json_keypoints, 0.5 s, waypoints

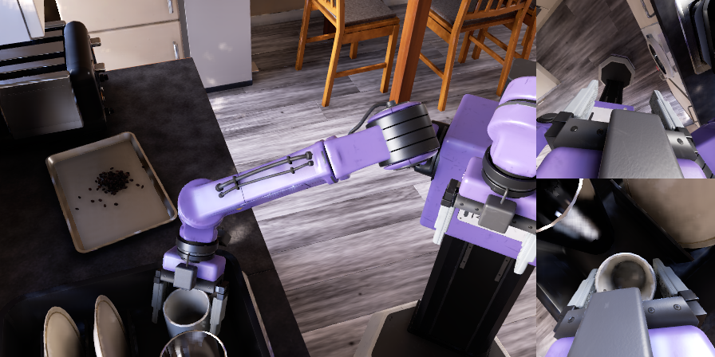R 573 -453 972, 53 10 -84, 19 -98 0, 94. L 420 -60 1237, 0 0 -100, 0 -100 0, 94. Camera 944 -99 1792, -64 -33 -70, -47 89 0
{"right": {"points": [509.0, -465.4, 1073.1, 562.2, -397.0, 972.4, 583.8, -509.0, 972.4]}, "left": {"points": [420.1, -60.1, 1357.3, 420.1, -117.1, 1237.3, 420.0, -3.1, 1237.3]}}

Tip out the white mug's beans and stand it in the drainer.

{"right": {"points": [496.5, -468.2, 1179.6, 537.7, -402.0, 1072.0, 559.2, -513.9, 1071.7]}, "left": {"points": [419.7, -60.1, 1357.5, 419.7, -117.2, 1237.5, 419.6, -3.2, 1237.4]}}
